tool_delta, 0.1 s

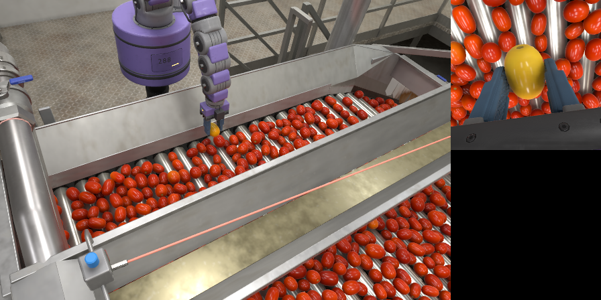R 35 901 903, 3 100 -5, 87 0 50, 43. Base. Camera 1109, 7 75 66, 100 -9 0

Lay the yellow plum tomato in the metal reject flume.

R483504448500487500498 B500500500
